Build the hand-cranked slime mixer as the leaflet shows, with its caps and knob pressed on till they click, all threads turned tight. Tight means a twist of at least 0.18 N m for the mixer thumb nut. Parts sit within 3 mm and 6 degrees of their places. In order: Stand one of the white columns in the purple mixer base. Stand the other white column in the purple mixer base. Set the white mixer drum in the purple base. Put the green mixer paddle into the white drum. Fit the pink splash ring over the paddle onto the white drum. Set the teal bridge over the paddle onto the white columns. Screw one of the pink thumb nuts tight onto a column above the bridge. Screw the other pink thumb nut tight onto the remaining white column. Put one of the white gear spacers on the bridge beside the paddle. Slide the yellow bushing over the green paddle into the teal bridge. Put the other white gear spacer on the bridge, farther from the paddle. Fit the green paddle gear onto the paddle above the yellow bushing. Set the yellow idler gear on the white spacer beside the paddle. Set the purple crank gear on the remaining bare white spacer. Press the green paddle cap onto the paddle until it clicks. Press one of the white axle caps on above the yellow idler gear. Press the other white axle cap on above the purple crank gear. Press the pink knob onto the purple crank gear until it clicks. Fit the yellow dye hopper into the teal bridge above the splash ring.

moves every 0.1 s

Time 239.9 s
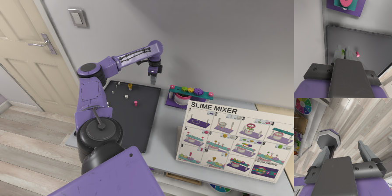C546 R614603192500600500554500416094e543506209 L513628408500600500474500403014e446576354 E558546

L569484485
L568485485
L569485485500501500500
L569484485
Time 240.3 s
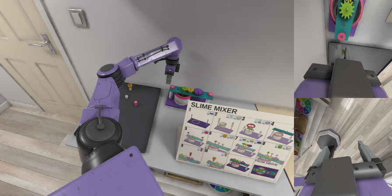C546 R614603192500600500554500416094e543506209 L536623403500600499473499404014e463579358 E558546

L569484485
L565488486501501500500e561499497
L559494488
L541505492
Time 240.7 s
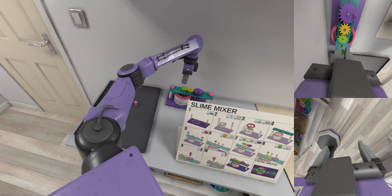C546 R614603192500600500554500416094e543506209 L557619399500600499472499404014e484579358 E558546

L522514496
L507514499
R499499500 L500509500500501499500
hold
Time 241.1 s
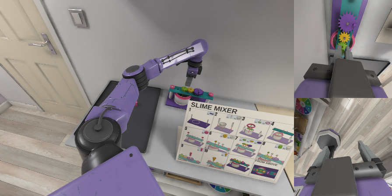C546 R614603192500600500554500416094e543506209 L561623398500600500471500404014e489580357 E558546

hold
hold
L500509500
L499516500
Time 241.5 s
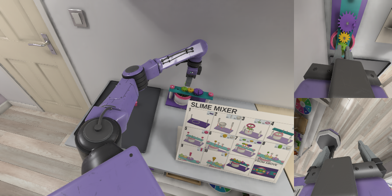C546 R614603192500600500554500416094e543506209 L560624398500600500471500404014e488580357 E558546

L499519500
L500515500
L500511500
L500509500
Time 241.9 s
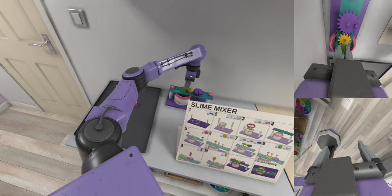C546 R614603192500600500554500416094e543506209 L560629398500600500471500404014e488582357 E558546

L500509500
L500508500
L500507499
L500508500
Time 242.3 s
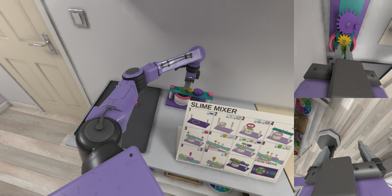C546 R614603192500600500554500416094e544506209 L560631399500600500471500404014e488582357 E558546

L500508500
hold
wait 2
L500502501
L500497501e501502500
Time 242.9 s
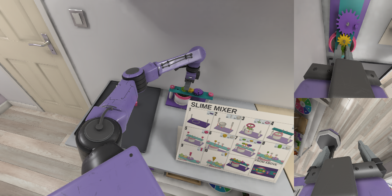C546 R614603192500600500554500416094e544507209 L560630399500600501471501404014e488582357 E558546

L500496501
hold
hold
hold
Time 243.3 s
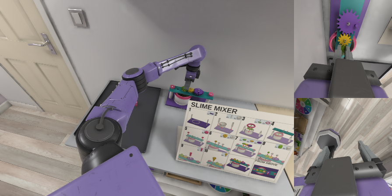C546 R614603192500600500554500416094e543506209 L560629398500600500471500404014e488583357 E558546

hold
hold
L500502500
L500503500
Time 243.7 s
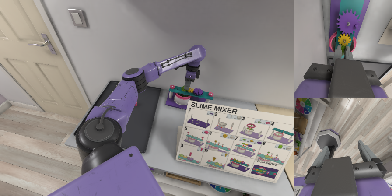C546 R614603192500600500554500416094e543506209 L560629398500600500471500404014e488583356 E558546

hold
L500502500500500500510
L501501500500500500509
hold
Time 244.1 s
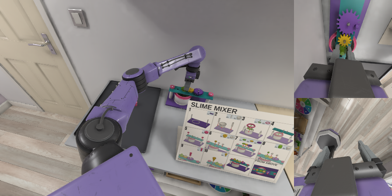C546 R614603192500600500554500416094e543506209 L560630398500600500471500404023e488583356 E558546

hold
hold
hold
L499490500
L497481500500499500500
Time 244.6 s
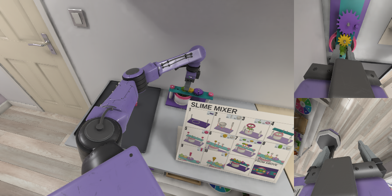C546 R614603192500600500554500416094e543506209 L560629398500600500471500404023e488583356 E558546

L484474502501494500500
L468474504501488500508
L452482508501481499500
L442493510501477499500e444496504
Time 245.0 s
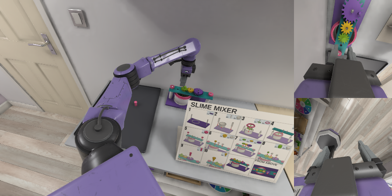C546 R614603192500600500554500416094e543506209 L550621400501600502484502401031e479579358 E558546

L438504512501475499500e441499500
L436510513501475500500e444499497
L437512515501475500500
L437513516502475499500
